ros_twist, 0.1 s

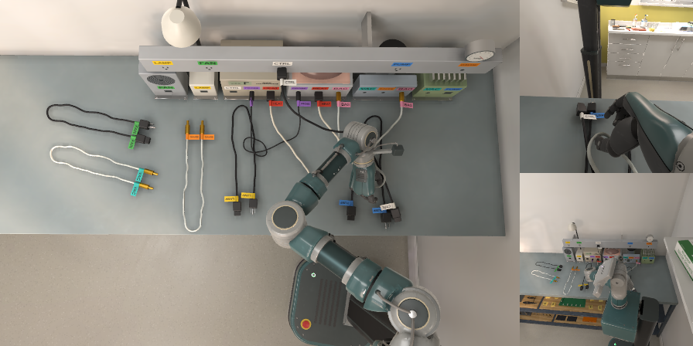R 77 -456 912, -55 7 -83, 11 99 0, 23, tips 15 20 124, 15 74 125, 7 43 74, -10 40 66, -22 39 59. Base. Camera 416 -284 2125, 2 -13 -99, -98 -18 0

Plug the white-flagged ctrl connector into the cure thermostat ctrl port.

twist: {linear: {x: 0.007, y: 0.001, z: -0.001}, angular: {x: 0.00, y: 0.00, z: 0.00}}
gripper: {position: 0.022}
thumb: {thumb_x: 0.000, thumb_y: 0.000, thumb_z: 0.000}
index: {index_x: 0.000, index_y: 0.000, index_z: 0.000}
middle: {middle_x: 0.000, middle_y: 0.000, middle_z: 0.000}
ring: {ring_x: 0.000, ring_y: 0.000, ring_z: 0.000}
little: {little_x: 0.000, little_y: 0.000, little_z: 0.000}
cmd_vel: {linear: {x: 0.000, y: 0.000}, angular: {z: 0.00}}
